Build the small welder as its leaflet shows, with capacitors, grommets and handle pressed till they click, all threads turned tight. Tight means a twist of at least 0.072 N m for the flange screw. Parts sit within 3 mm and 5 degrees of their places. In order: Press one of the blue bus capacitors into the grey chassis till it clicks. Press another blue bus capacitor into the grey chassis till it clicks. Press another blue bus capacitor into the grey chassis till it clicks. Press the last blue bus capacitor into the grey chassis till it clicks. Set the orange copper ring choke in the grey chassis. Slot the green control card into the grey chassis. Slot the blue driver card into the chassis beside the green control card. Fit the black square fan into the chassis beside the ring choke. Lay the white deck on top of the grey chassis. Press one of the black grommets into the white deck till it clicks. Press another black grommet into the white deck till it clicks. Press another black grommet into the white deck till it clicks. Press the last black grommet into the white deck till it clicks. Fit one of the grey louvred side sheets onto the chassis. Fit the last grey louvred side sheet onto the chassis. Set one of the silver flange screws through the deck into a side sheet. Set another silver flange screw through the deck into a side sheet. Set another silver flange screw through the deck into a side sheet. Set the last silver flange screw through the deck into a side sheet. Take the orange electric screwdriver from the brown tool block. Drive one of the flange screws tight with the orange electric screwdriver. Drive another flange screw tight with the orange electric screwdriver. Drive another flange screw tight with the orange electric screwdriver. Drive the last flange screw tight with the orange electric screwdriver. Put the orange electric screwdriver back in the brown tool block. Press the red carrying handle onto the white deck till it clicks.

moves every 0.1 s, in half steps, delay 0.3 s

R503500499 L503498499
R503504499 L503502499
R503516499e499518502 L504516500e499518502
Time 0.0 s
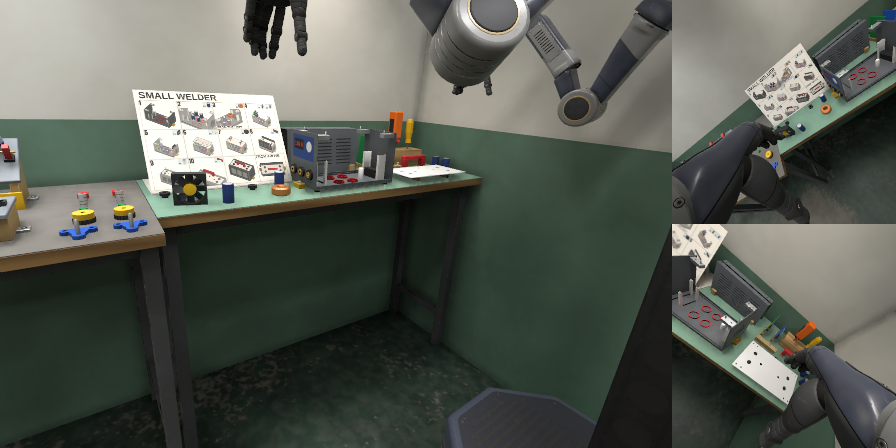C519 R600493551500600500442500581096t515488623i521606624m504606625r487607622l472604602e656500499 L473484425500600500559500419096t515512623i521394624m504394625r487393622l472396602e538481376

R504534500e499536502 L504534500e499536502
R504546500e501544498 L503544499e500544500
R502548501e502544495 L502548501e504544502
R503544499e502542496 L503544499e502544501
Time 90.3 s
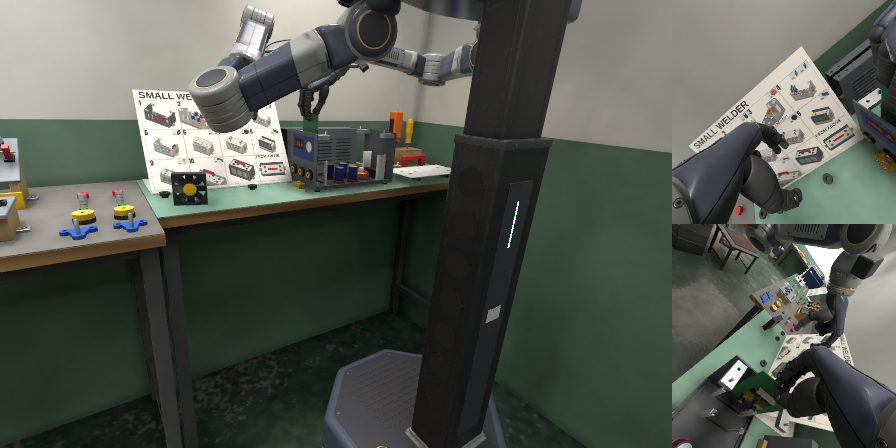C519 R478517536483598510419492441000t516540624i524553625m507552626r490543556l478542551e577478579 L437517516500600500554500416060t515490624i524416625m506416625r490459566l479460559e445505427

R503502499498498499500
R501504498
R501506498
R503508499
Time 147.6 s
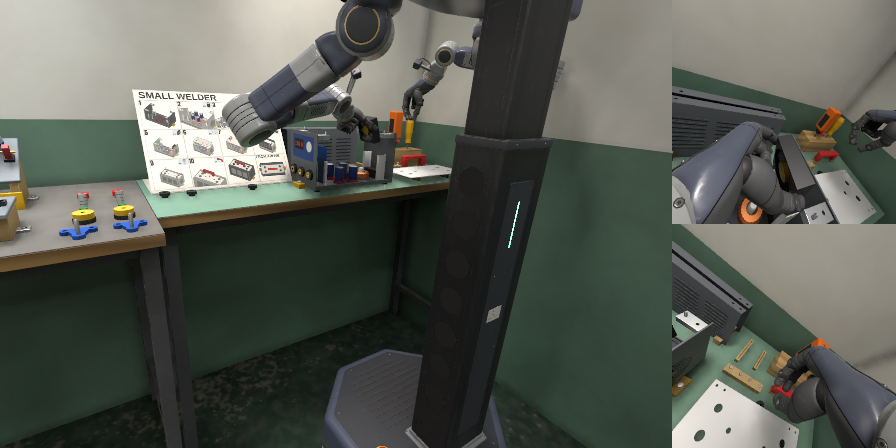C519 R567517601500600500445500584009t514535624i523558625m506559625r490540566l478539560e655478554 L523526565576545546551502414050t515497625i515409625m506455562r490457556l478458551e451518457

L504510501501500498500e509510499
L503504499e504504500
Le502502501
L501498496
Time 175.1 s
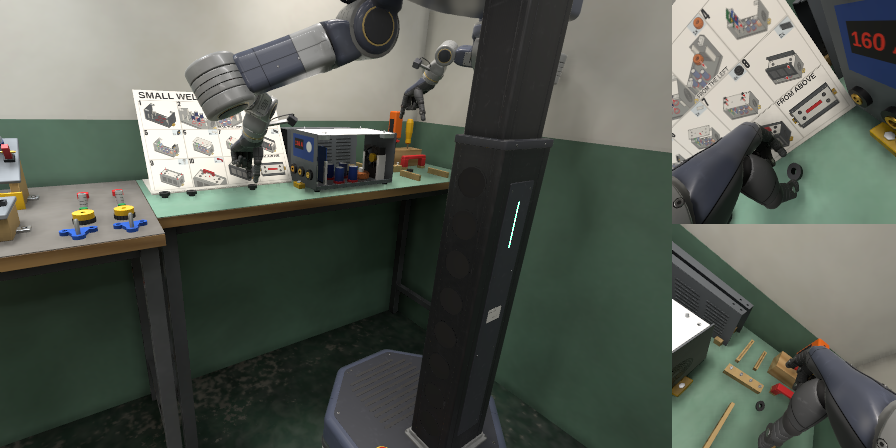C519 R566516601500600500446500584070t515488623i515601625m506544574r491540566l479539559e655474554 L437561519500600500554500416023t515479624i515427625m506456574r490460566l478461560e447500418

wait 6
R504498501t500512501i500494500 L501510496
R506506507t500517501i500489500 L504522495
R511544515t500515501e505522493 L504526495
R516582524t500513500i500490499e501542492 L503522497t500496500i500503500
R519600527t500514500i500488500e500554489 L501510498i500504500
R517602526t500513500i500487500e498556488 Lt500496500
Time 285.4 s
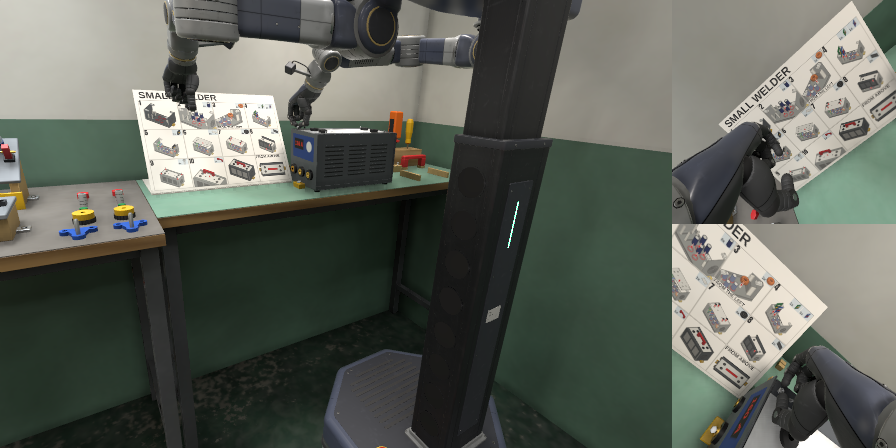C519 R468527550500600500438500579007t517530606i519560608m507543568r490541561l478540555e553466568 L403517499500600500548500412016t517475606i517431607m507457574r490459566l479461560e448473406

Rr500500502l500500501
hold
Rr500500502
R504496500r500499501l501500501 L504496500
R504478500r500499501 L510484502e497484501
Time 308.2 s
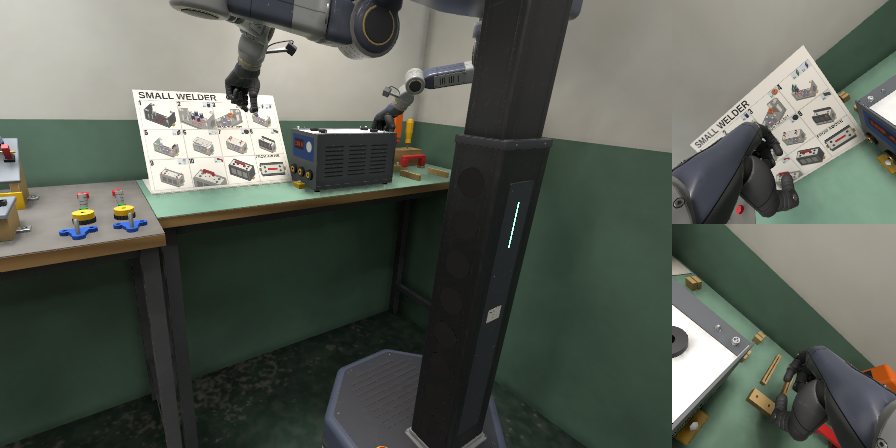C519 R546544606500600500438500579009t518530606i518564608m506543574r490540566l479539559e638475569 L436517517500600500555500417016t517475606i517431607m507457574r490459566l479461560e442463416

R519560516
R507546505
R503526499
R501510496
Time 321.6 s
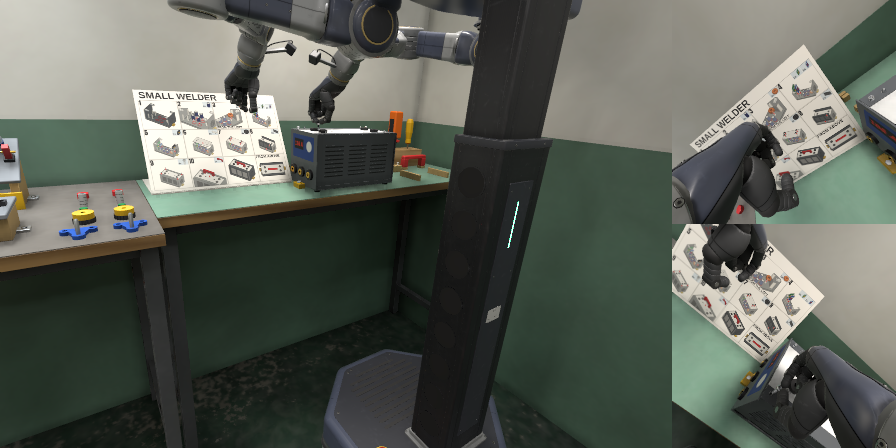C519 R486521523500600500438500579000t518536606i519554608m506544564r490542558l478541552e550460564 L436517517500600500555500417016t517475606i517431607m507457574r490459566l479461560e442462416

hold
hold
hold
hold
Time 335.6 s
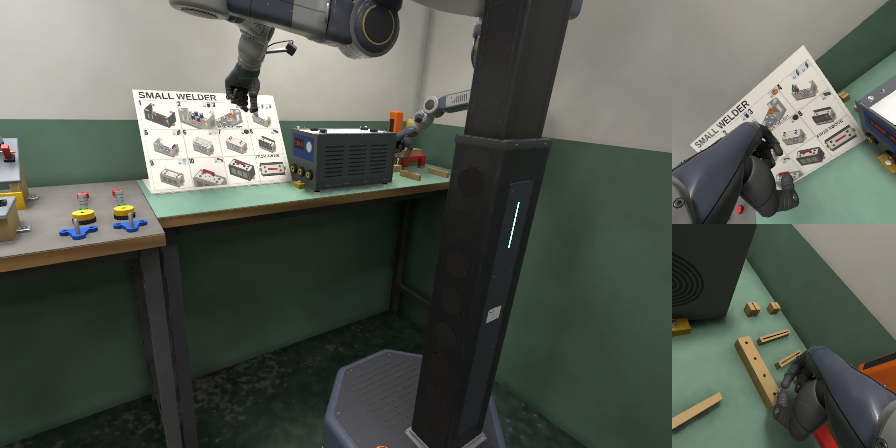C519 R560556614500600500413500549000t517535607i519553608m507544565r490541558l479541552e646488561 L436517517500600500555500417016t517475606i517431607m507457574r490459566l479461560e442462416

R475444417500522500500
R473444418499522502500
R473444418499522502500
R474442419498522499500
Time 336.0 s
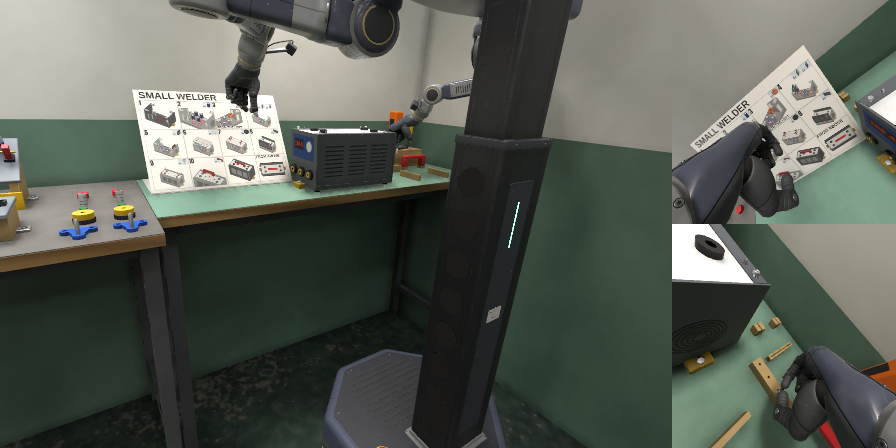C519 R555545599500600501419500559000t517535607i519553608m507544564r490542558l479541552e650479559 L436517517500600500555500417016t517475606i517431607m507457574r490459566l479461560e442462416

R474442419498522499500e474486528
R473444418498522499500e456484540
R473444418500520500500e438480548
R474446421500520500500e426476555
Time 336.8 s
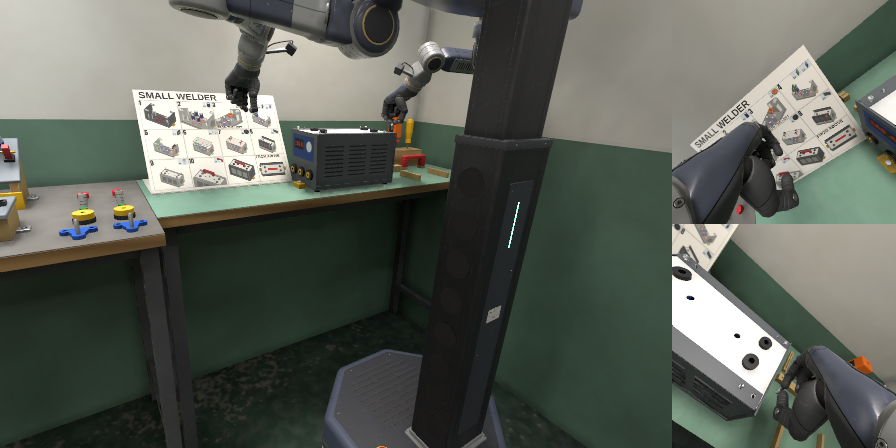C519 R543520562500600501443499582000t517535607i519553608m507544564r490542557l479541552e632473573 L436517517500600500555500417016t517475606i517431607m507457574r490459566l479461560e442462416

R501508496
R503506499
hold
hold
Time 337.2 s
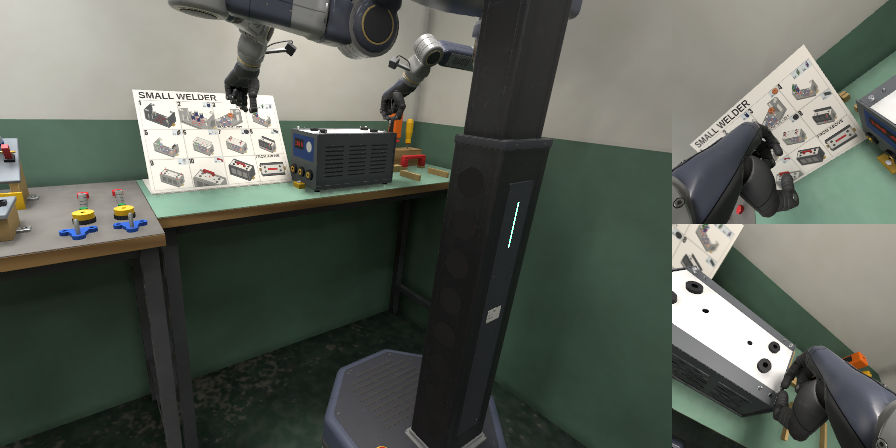C519 R541520559500600500445500584000t517535607i519553608m507544564r490542557l479541552e625472576 L436517517500600500555500417016t517475606i517431607m507457574r490459566l479461560e442462416

R503500499500502500500
hold
hold
hold
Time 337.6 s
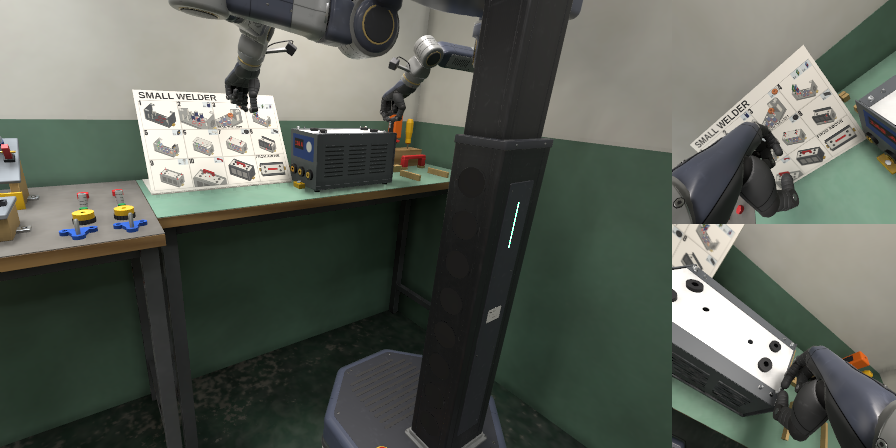C519 R542521559500600500446500584000t517535607i519553608m507544564r490542557l479541552e625472576 L436517517500600500555500417016t517475606i517431607m507457574r490459566l479461560e442462416

hold
R502502501
R502506501
R503510499
R501512498
R501510498
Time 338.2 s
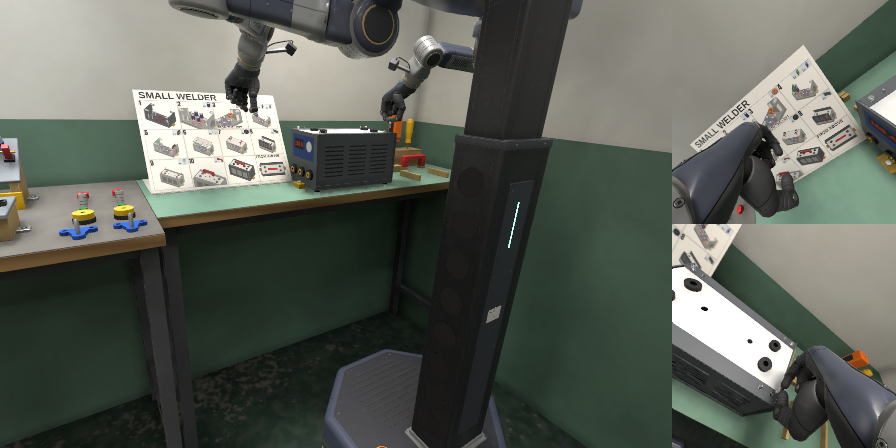C519 R542522560500600500446500584000t517535607i519553608m507544564r490542557l479541552e625473576 L436517517500600500555500417016t517475606i517431607m507457574r490459566l479461560e442462416

R503506499
R503504499
R503504499
hold
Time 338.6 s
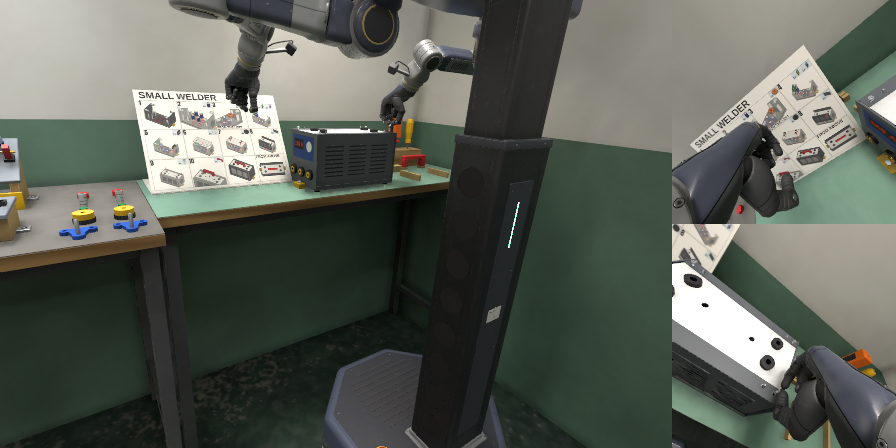C519 R542524560500600500446500584000t517535607i519553608m507544564r490542557l479541552e625474576 L436517517500600500555500417016t517475606i517431607m507457574r490459566l479461560e442462416

R503502499
hold
R501502498
hold
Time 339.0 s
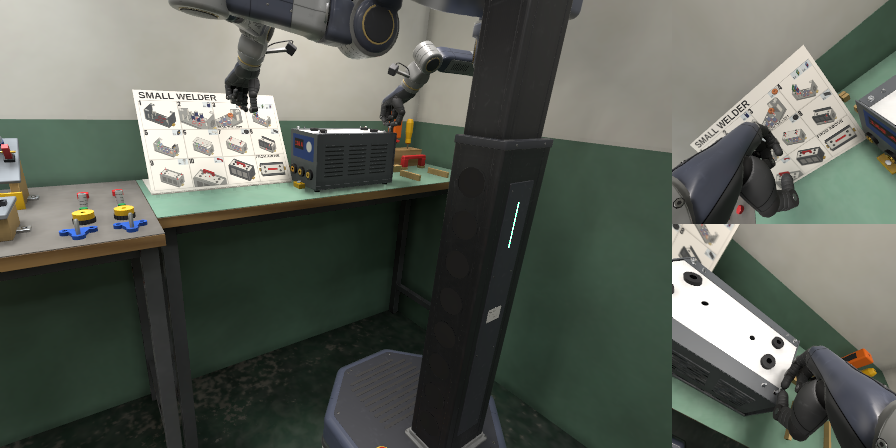C519 R542525560500600500446500584000t517535607i519553608m507544564r490542557l479541552e625475576 L436517517500600500555500417016t517475606i517431607m507457574r490459566l479461560e442462416

hold
hold
R503500499
hold
hold
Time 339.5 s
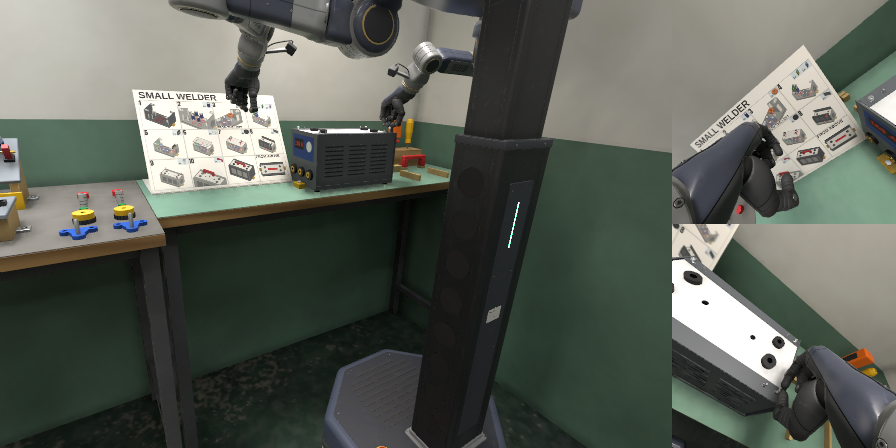C519 R542525560500600500446500584000t517535607i519553608m507544564r490542557l479541552e625475576 L436517517500600500555500417016t517475606i517431607m507457574r490459566l479461560e442462416

R501500498
hold
R503500499
hold
hold
R501500498
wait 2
R503500499
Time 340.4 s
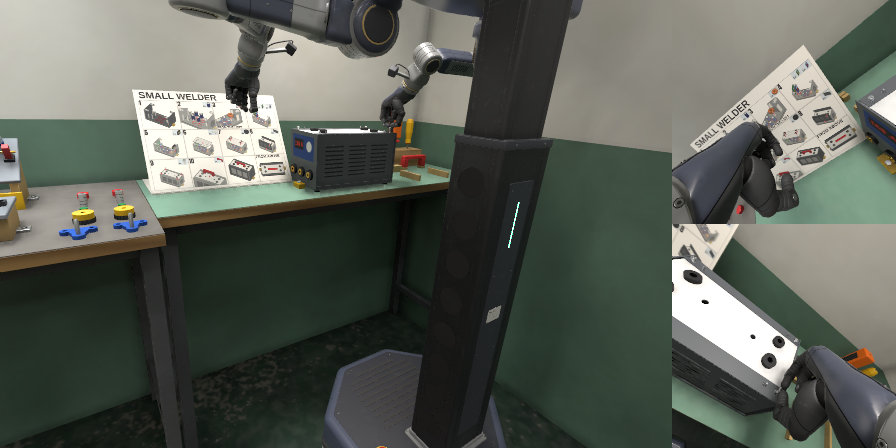C519 R542525560500600500446500584000t517535607i519553608m507544564r490542557l479541552e625475576 L436517517500600500555500417016t517475606i517431607m507457574r490459566l479461560e442462416

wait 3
R501500498
R501502498
hold
R503500499
hold
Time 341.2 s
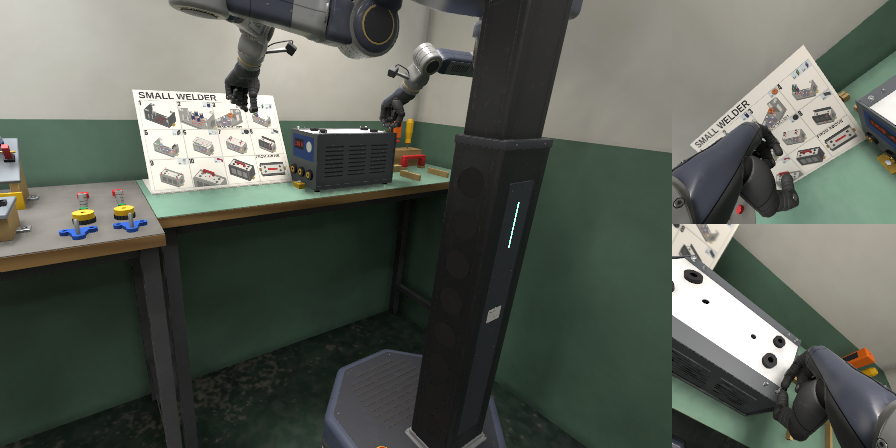C519 R542526559500600500446500584000t517535607i519553608m507544564r490542557l479541552e625475576 L436517517500600500555500417016t517475606i517431607m507457574r490459566l479461560e442462416

hold
R503500499
R503502499
hold
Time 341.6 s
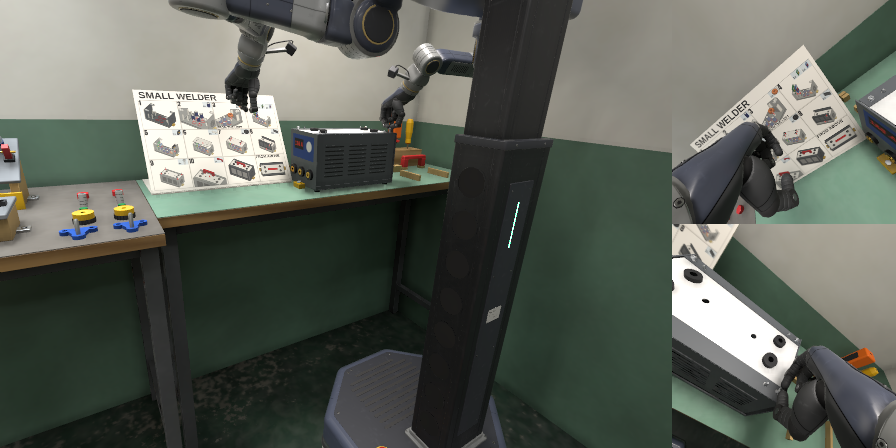C519 R542526559500600500446500584000t517535607i519553608m507544564r490542557l479541552e625475576 L436517517500600500555500417016t517475606i517431607m507457574r490459566l479461560e442462416

hold
hold
R501500498
R500502500
R502502501
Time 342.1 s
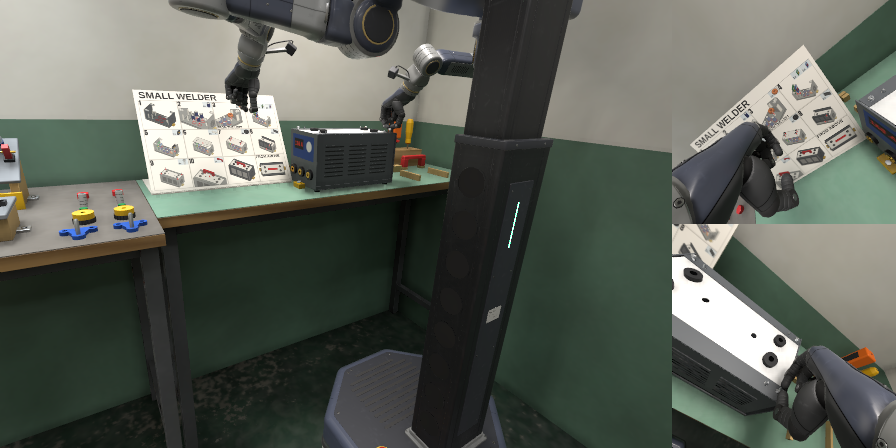C519 R542526560500600500446500584000t517535607i519553608m507544564r490542557l479541552e625476576 L436517517500600500555500417016t517475606i517431607m507457574r490459566l479461560e442462416

R503502499
R503504499
hold
hold
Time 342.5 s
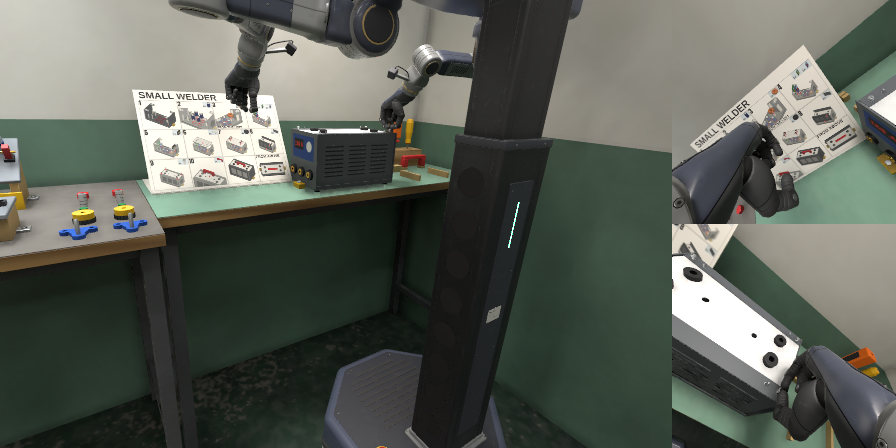C519 R542527560500600500446500584000t517535607i519553608m507544564r490542557l479541552e625476576 L436517517500600500555500417016t517475606i517431607m507457574r490459566l479461560e442462416

hold
Rt500502499i500498499
Rt501500500i500499500
Rt500498500i500502500
Rt500497500i500503500
Rt500495500i500505500
Rt500495500i499509500m500499504r500499502l500499502
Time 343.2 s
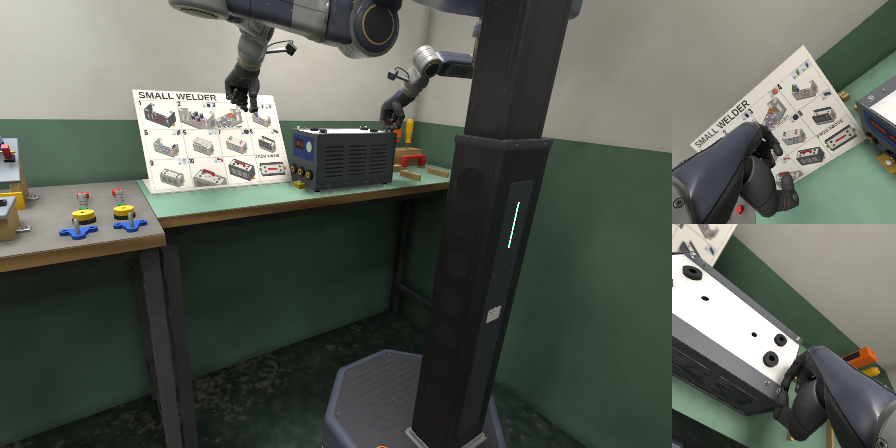C519 R542527560500600500446500584000t518535606i519554608m507544564r490542557l479541552e625476576 L436517517500600500555500417016t517475606i517431607m507457574r490459566l479461560e442462416

Rt500498500m500500506r500497503l500500503
Rm500499507r500499506l500499503
Rm500500506
Rr500500503l500500502
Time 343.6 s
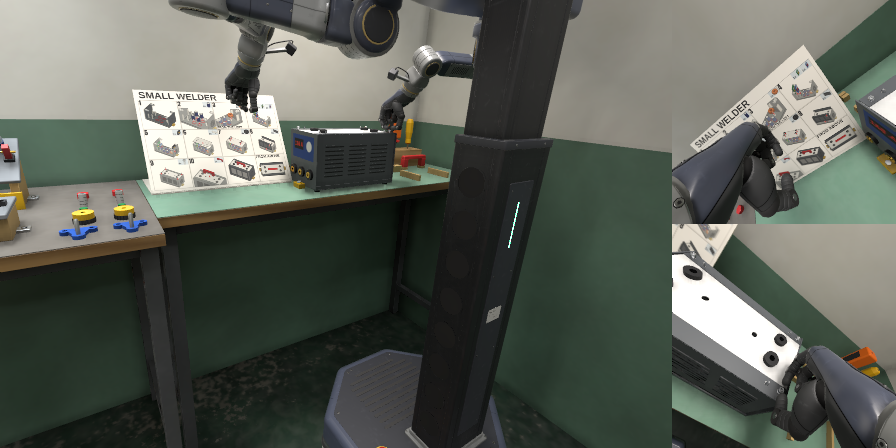C519 R542527560500600500446500584009t518529606i518562608m507544568r490540559l478541554e625476576 L436517517500600500555500417016t517475606i517431607m507457574r490459566l479461560e442462416

Rr500500502l500500502
Rr500500502
Rl500500502
hold
Rr500500501l500500501
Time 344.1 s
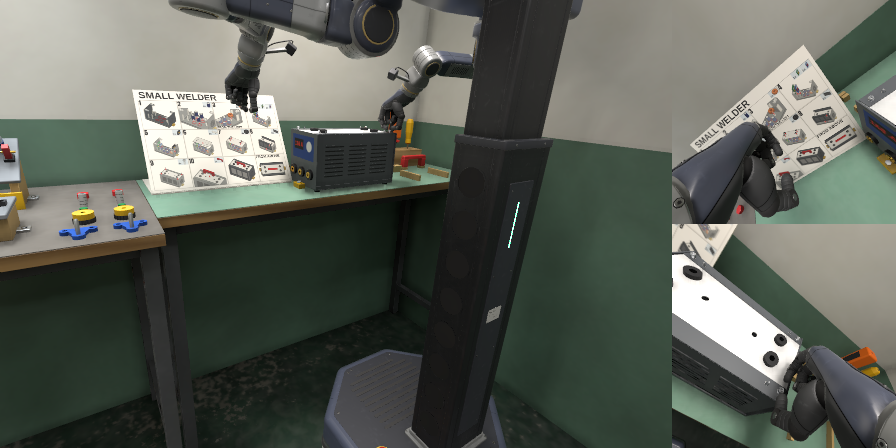C519 R542527560500600500446500584009t518530606i518564608m507544574r490540565l478540557e625476576 L436517517500600500555500417016t517475606i517431607m507457574r490459566l479461560e442462416

R501494498l501499501
R501484498e503486503
R503472499
R503462499
R501466498
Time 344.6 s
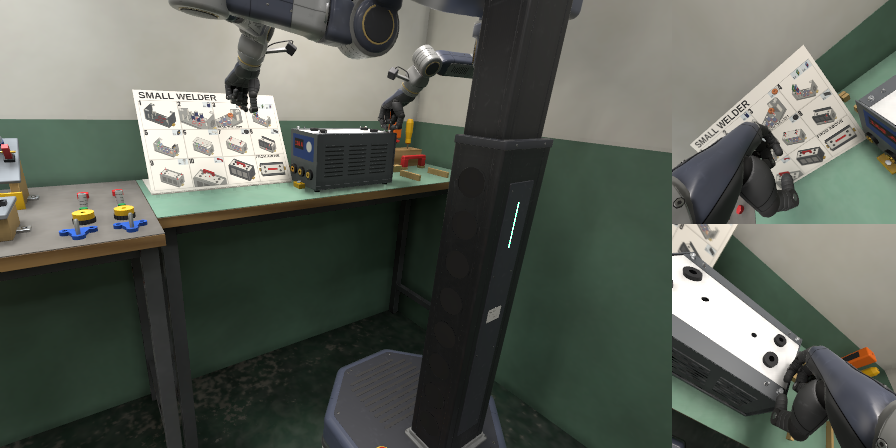C519 R542526560500600500446500584009t518530606i518564608m507544574r490540566l479540559e625475576 L436517517500600500555500417016t517475606i517431607m507457574r490459566l479461560e442462416

hold
hold
R503500499
hold
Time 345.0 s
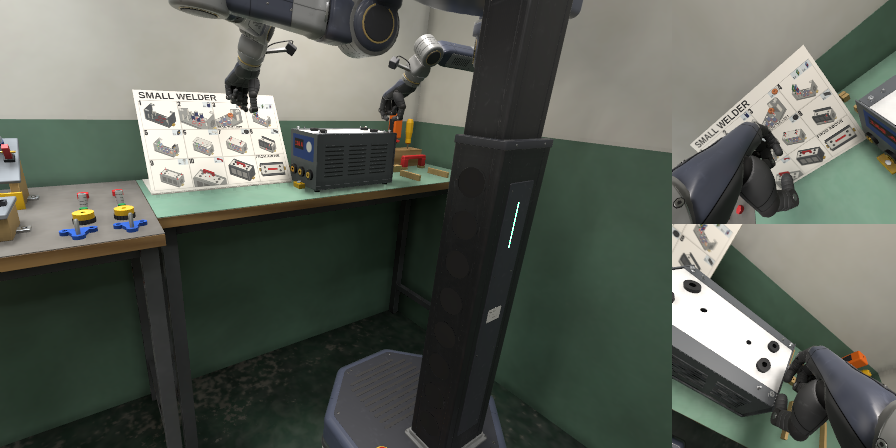C519 R542520560500600500446500584009t518530606i518564608m507544574r490540566l479539559e625472576 L436517517500600500555500417016t517475606i517431607m507457574r490459566l479461560e442462416

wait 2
Rt500497505i499504506m499500505r500500501
Rt500486514i499517515m499501521r500498512l501498506
Rt501471517i501532516m498522542r498512540l500500526
Rt499466513i502532510m498555545r495544553l497523546
Rt498471504i504524501m499554530r496568540l491557540
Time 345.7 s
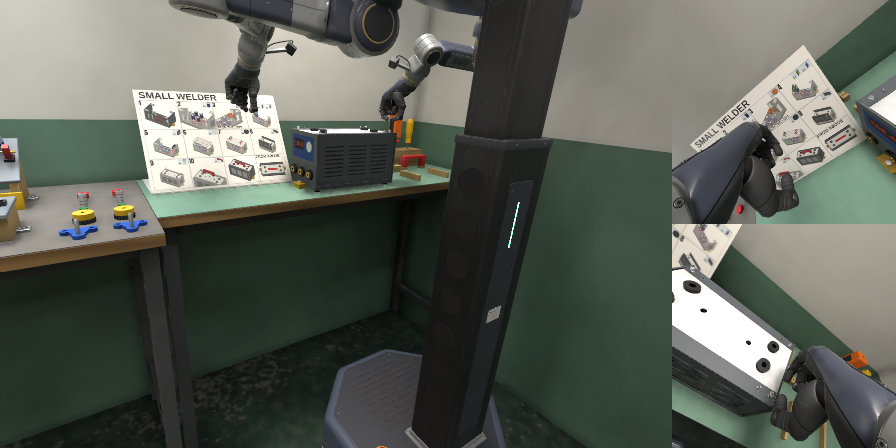C519 R542520560500600500446500584015t518526612i517570616m506543581r491539569l479539560e625472576 L436517517500600500555500417016t517475606i517431607m507457574r490459566l479461560e442462416

Rt497484499m500542510r499551517l491564517
Ri502504499m500519500r501529501l495543497
Rr501510499l500515494
R502496501t499505501i501498500m500496499r500498499l502495502
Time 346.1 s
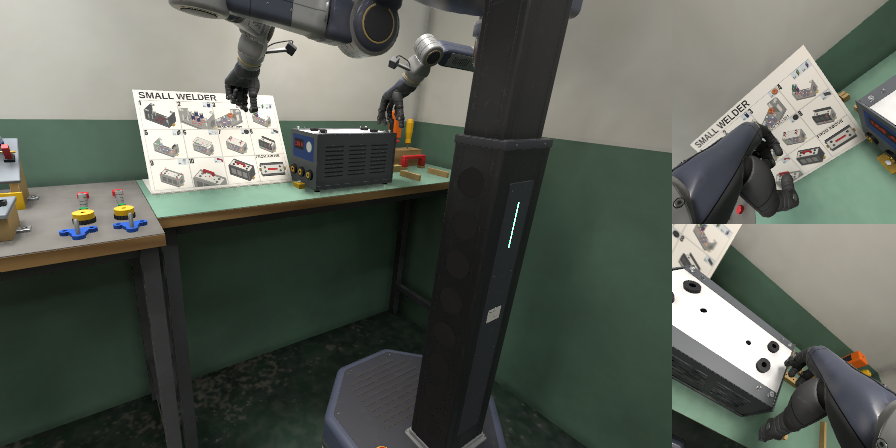C519 R542520560500600500446500584095t516490624i520603625m504598626r486597623l472587609e625472576 L436517517500600500555500417016t517475606i517431607m507457574r490459566l479461560e442462416

R503484508t500513501i500488501m500489500r500490499l501492504
R506472522t500515501i500487501m500488500l500494503
R513472553500502500500t500513500i500489500m500488500r500489500l500493503
R517480582t500511500i500490500m500488500r500488500l500491502e556496473
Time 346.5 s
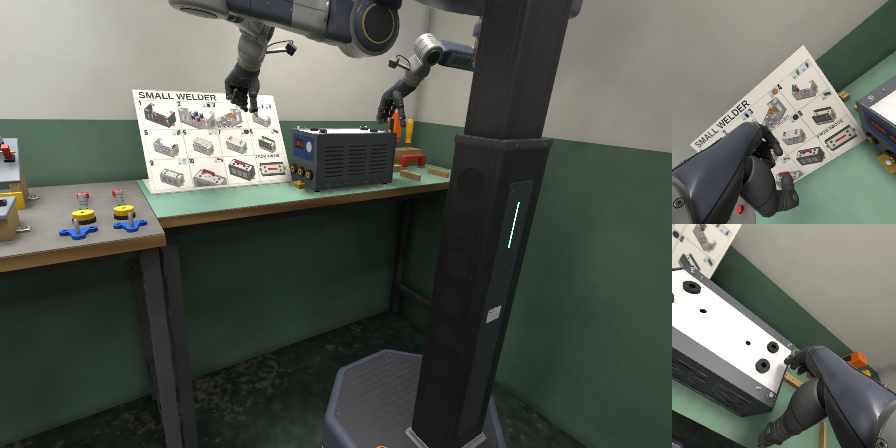C519 R542518561500600500446500584085t515497625i521596626m504598625r487597622l472595607e626471576 L436517517500600500555500417016t517475606i517431607m507457574r490459566l479461560e442462416

R520486596499504502500t500506500i500497500m500495500r500495500l500496501e555500470
R521488599t500504500i500496500m500495500r500495500l500496500e538502474
R520488596502504501500i500500499m500499500
R520486594502504501500t500506500i500497500m500498500r500497500
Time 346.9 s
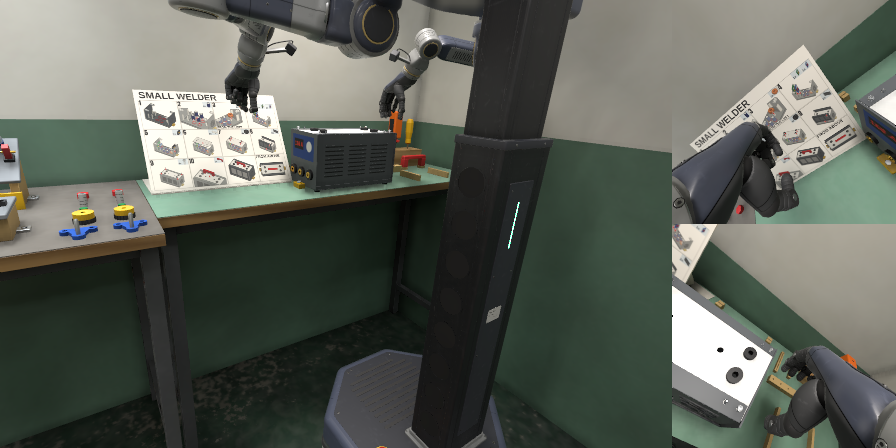C519 R545514577500600500447500585063t515509624i521586626m504586625r487587622l472587609e636470570 L436517517500600500555500417016t517475606i517431607m507457574r490459566l479461560e442462416

R520486594502504501500t499500500i500501500
R520486596500504500500t500505500i500497500m500498500
R518486595500504500500t500498500i500498500e493492506
R519488594502504501500
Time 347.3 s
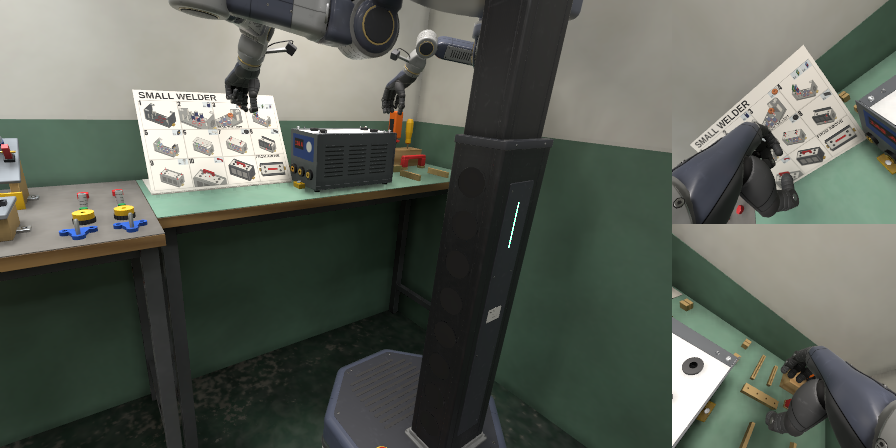C519 R549511598500600500449500586058t515512624i521585625m504585625r487584622l472586609e641472567 L436517517500600500555500417016t517475606i517431607m507457574r490459566l479461560e442462416

R520486594503504499500
R520486594502504501500
R518486595502504501500
R517488593502504501500e468492520
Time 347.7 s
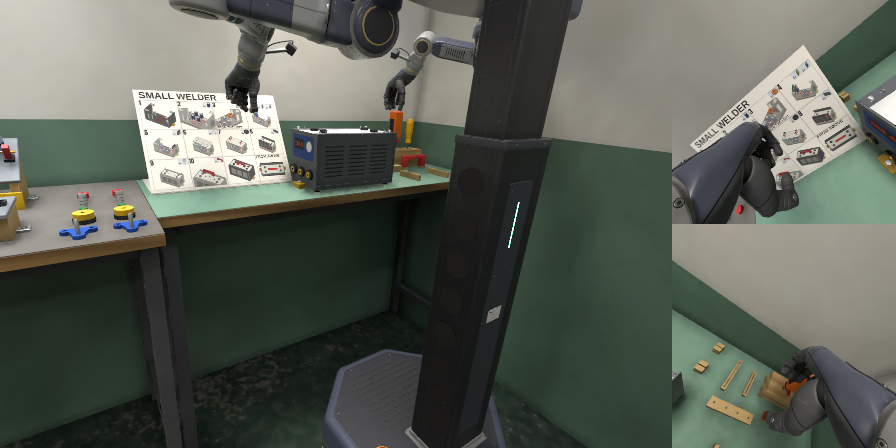C519 R553508620500600499452500588057t515511624i521583625m504583625r487584622l472586609e639471569 L436517517500600500555500417016t517475606i517431607m507457574r490459566l479461560e442462416

R516494579
R515502560503502499500
R509510532
R503514508502502501500
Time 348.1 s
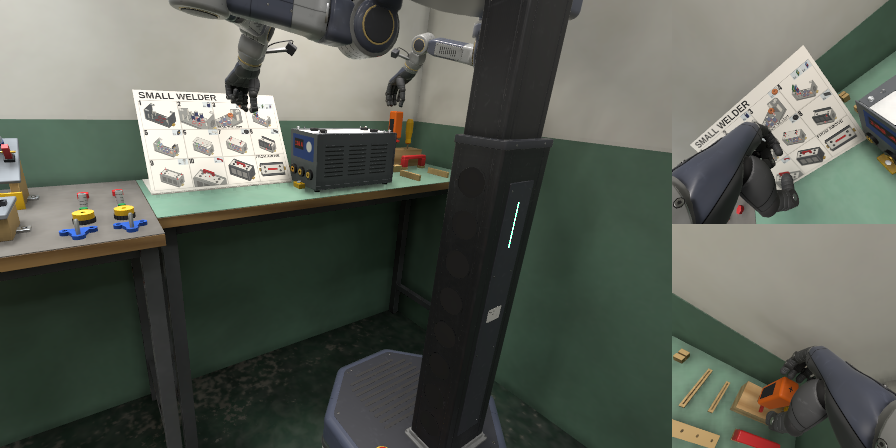C519 R556506641499600500454500589058t515511624i521583625m504583625r487584622l472586609e632470573 L436517517500600500555500417016t517475606i517431607m507457574r490459566l479461560e442462416

R501510498
hold
R501498498500500500500
hold
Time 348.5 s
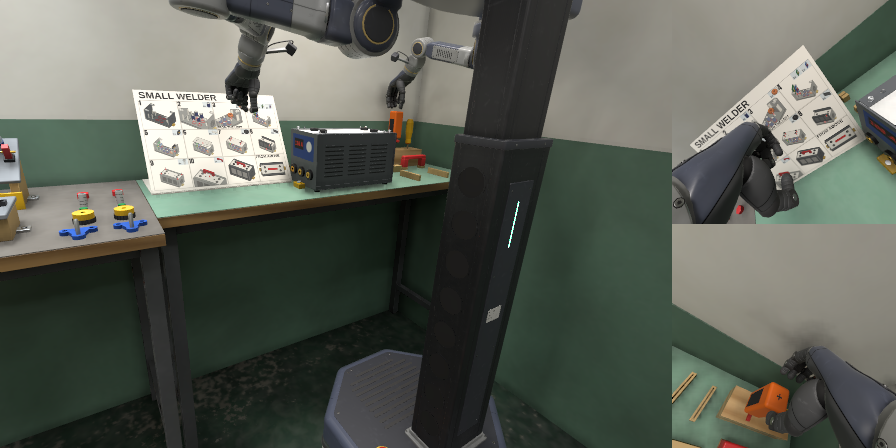C519 R557509645500600500455500589058t515511624i521583625m504583625r487584622l472586609e631472573 L436517517500600500555500417016t517475606i517431607m507457574r490459566l479461560e442462416

hold
R501484496500498500500
R501472496500494500500
R501484496502488501500
R500506496502484501500
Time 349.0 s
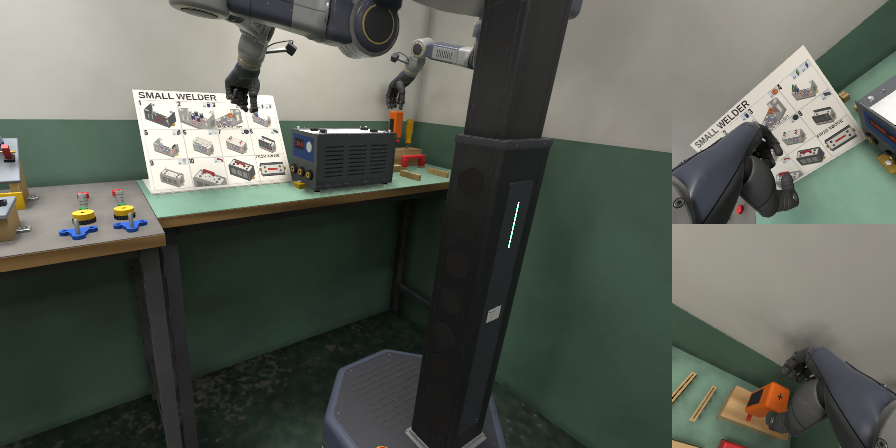C519 R557508645500600500454500589058t515511624i521583625m504583625r487584622l472586609e631471574 L436517517500600500555500417016t517475606i517431607m507457574r490459566l479461560e442462416

R500516496500488500500
R501516498
R501510498
hold
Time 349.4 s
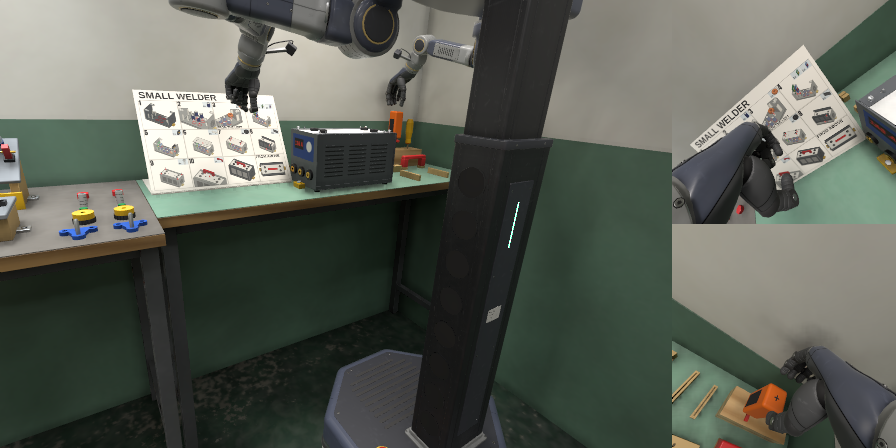C519 R557507645500600501446499584058t515511624i521583625m504583625r487584622l472586609e631473573 L436517517500600500555500417016t517475606i517431607m507457574r490459566l479461560e442462416

hold
hold
hold
R503516499e500504500
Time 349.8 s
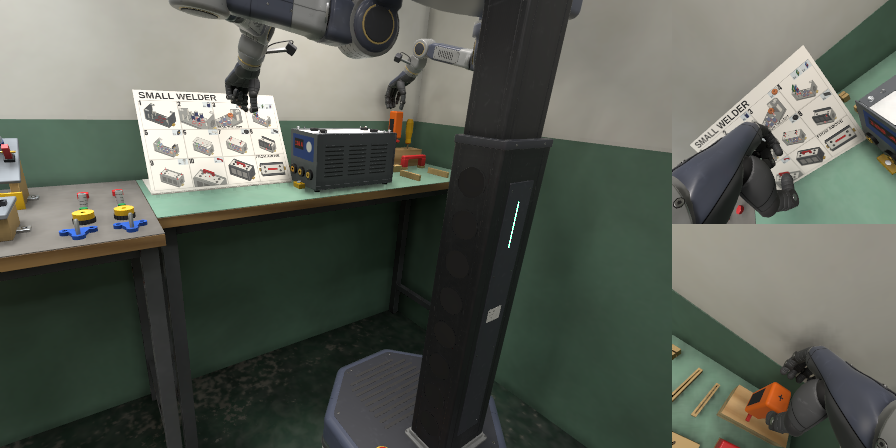C519 R557509645500600500446499584058t515511624i521583625m504583625r487584622l472586609e631474573 L436517517500600500555500417016t517475606i517431607m507457574r490459566l479461560e442462416

R503534499e503514497
R501540498e504522495
R501540498499498502500e498522499
R501542498
R503540499
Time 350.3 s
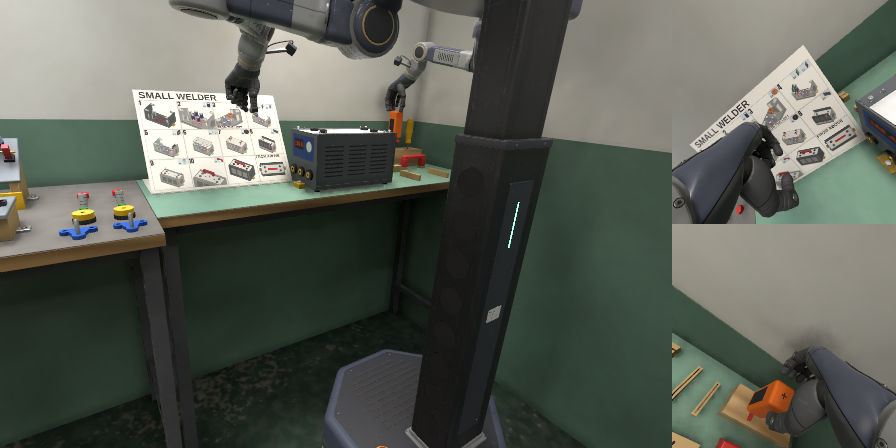C519 R557515645500600500446499584058t515511624i521583625m504583625r487584622l472586609e632476573 L436517517500600500555500417016t517475606i517431607m507457574r490459566l479461560e442462416

R501538496
R501532498
R501518498
hold
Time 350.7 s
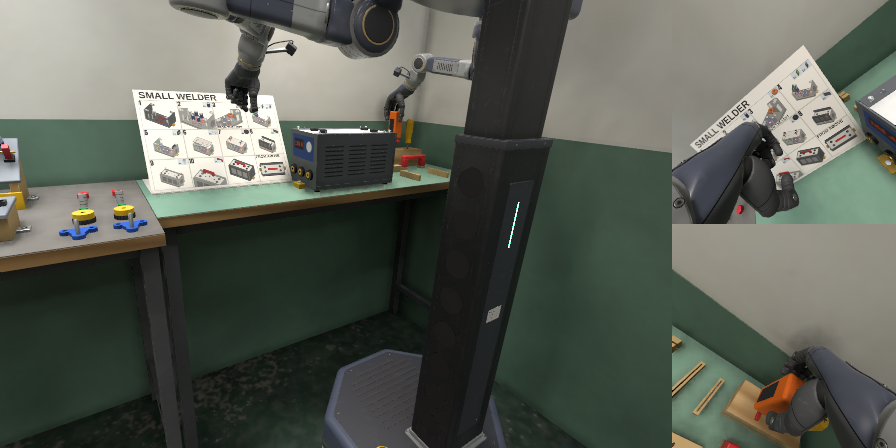C519 R557524645499600500445499584058t515511624i521583625m504583625r487584622l472586609e632482572 L436517517500600500555500417016t517475606i517431607m507457574r490459566l479461560e442462416

R501500496
Rt500504500i500496500m500496500r500496500l500495500
Rt500505500i500495500m500495500r500495500
Ri500495500m500495500r500495500l500495500
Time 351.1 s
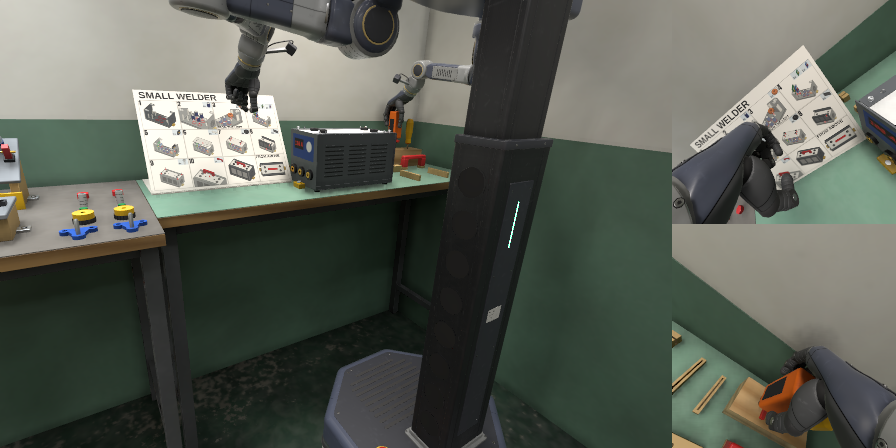C519 R557527645499600500445499584058t515511624i521583625m504583625r487584622l472586609e632483572 L436517517500600500555500417016t517475606i517431607m507457574r490459566l479461560e442462416

Rt500504500i500495500m500495500r500495500l500495500
Rt500504500i500495500m500495500r500495500l500495500
Rt500504500i500495500m500495500r500495500l500495500
Rt500504500i500495500m500495500r500495500l500495500
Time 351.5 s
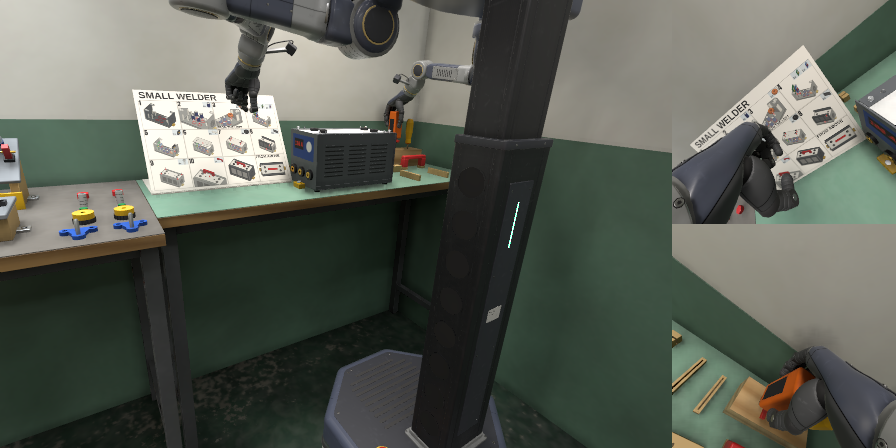C519 R557527644499600500445499584048t515515624i521578625m504578626r487579622l472580609e632483572 L436517517500600500555500417016t517475606i517431607m507457574r490459566l479461560e442462416

Rt500504500i501500500m500494500r500495500l500495500
Rt500505499i500497499m500498499r500494500l500495500
Rt501519496i500490498m500496498r500498499
Rt502531491i499484496m500493497r501496499
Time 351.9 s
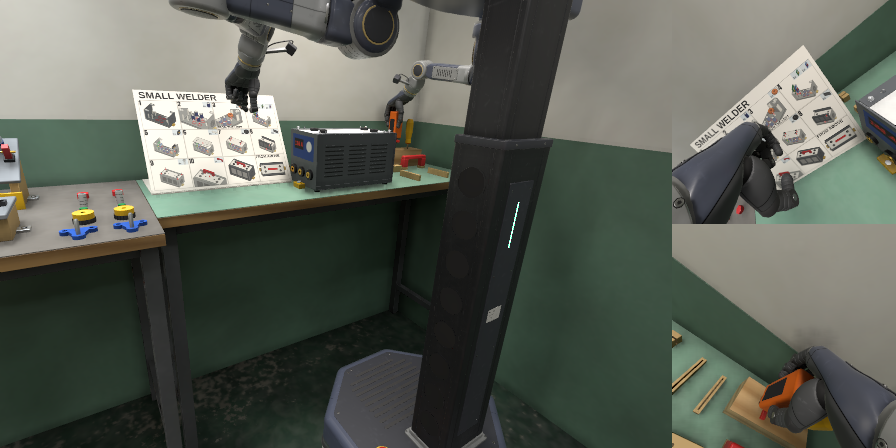C519 R557527645499600500445499584040t515518625i521573626m504573626r487573622l472573609e632483572 L436517517500600500555500417016t517475606i517431607m507457574r490459566l479461560e442462416

R501498498t503534489i499483496m500491497r501495499
Rt502534489i499481495m500489497r501495499l500499500
Rr500495499
R501496498i500480495
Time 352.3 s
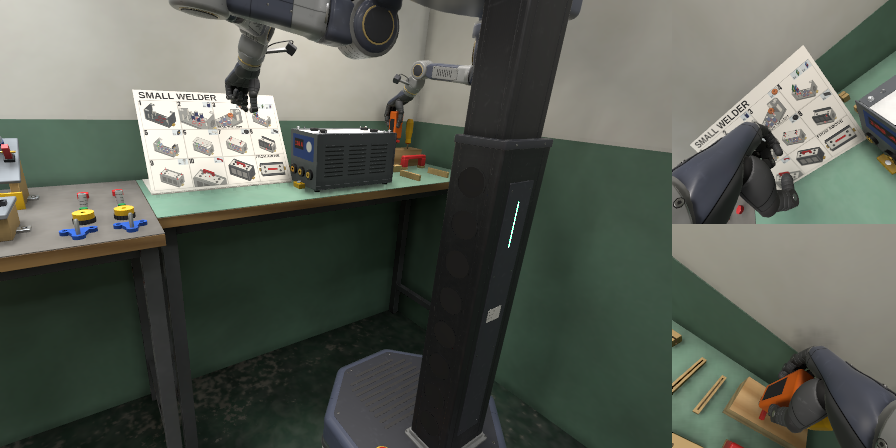C519 R557527645499600500445499584037t516521624i521572625m504573625r487572622l472570609e632483572 L436517517500600500555500417016t517475606i517431607m507457574r490459566l479461560e442462416

R501484498
R501468498
R501446498e500466504
R500432494502498501500
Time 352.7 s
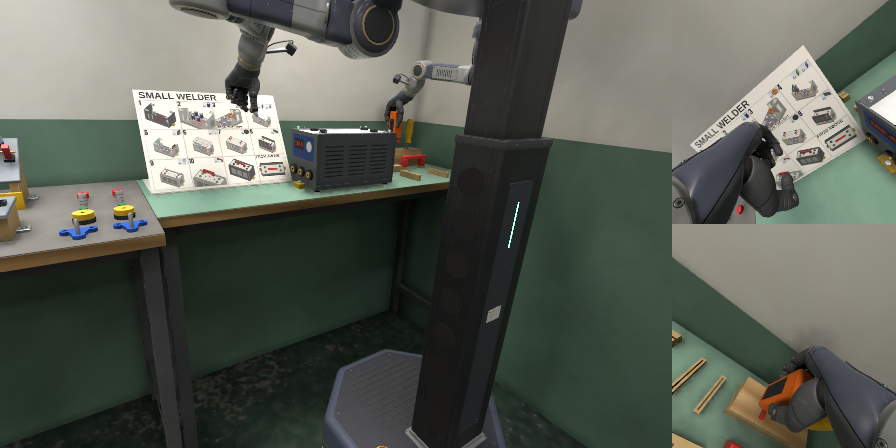C519 R557527645499600500445500584036t516521624i521572625m504572625r487572622l472569609e632483572 L436517517500600500555500417016t517475606i517431607m507457574r490459566l479461560e442462416

R497426480
R493428463501494498500
R490436440501490498500
R485444419500486500500e522472489
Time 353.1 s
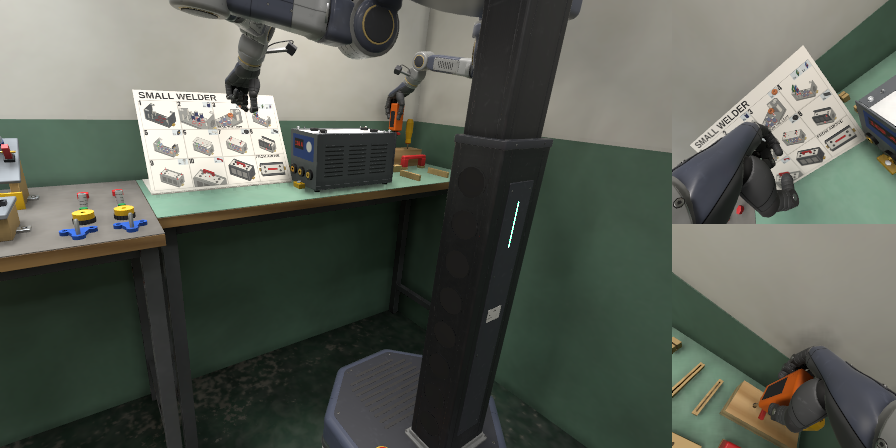C519 R557513643498600501445499583036t516521624i522572625m504572625r487571622l472569609e633476572 L436517517500600500555500417016t517475606i517431607m507457574r490459566l479461560e442462416

R483452407498484499500e522478487
R483454403498484499500e523480486
R483456403500484500500t500533489i499481495m501490497e518480488
R483456403500484500500e513478490
